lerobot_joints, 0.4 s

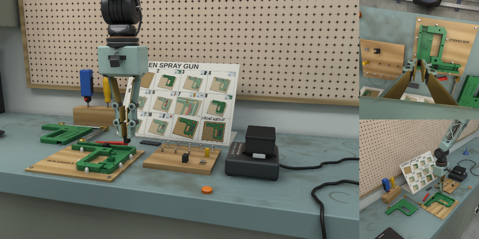R joints 0 45 106 -2 29 2, 786 -7 90, 0 -2 -100, 1 100 -2, 13. Torso joints 164. Camera -65 -395 349, 94 25 -24, 26 -97 1
{"j1.pos": 0.1, "j2.pos": 44.7, "j3.pos": 106.2, "j4.pos": -1.9, "j5.pos": 29.3, "j6.pos": 2.2, "grip.pos": 7, "t1.pos": 163.6}

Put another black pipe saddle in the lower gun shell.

{"j1.pos": -7.3, "j2.pos": 45.6, "j3.pos": 103.7, "j4.pos": 0.3, "j5.pos": 30.8, "j6.pos": 7.3, "grip.pos": 0, "t1.pos": 163.6}
